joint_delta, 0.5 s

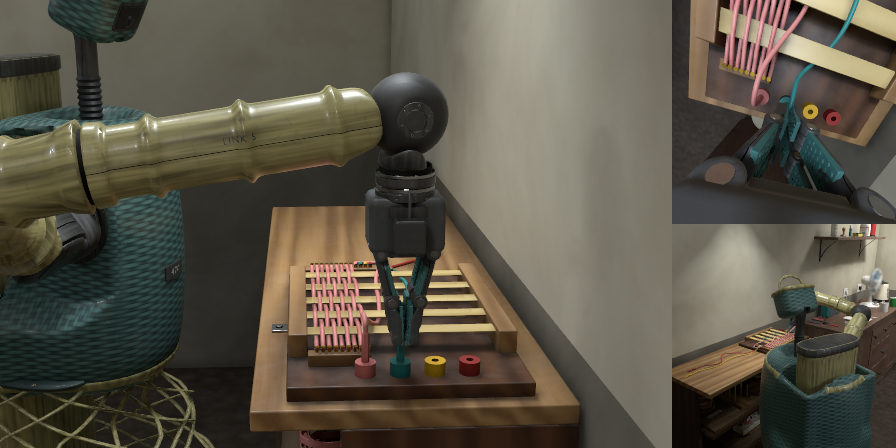R joints 131 60 61 90 -70 -97 -84, 740 -478 86, 0 1 -100, 94 34 1, 4. Torso joints 366. Base. Camera 925 -1334 432, -28 92 -26, 96 29 0

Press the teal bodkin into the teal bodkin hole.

R493503493503494511498496 T499 B500500500
